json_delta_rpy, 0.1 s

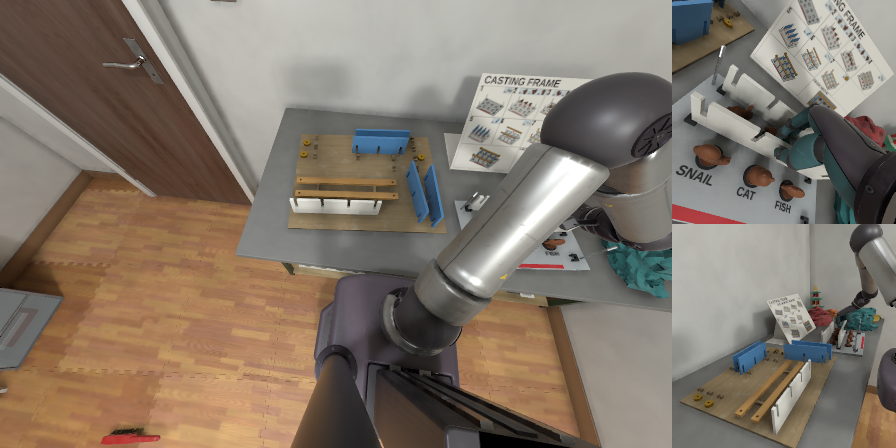R 380 -372 92, 5 -4 -100, 100 8 5, 3, tips 15 37 124, 25 54 126, 7 55 125, -10 43 55, -22 42 51. Base. Camera 4 161 672, 44 6 -90, 14 -99 0

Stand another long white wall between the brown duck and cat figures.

{"arm": {"position": {"x": 0.1, "y": -0.4, "z": -1.6}, "rotation": {"roll": 0.3, "pitch": 0.1, "yaw": 0.0}, "grip": 0.00}}
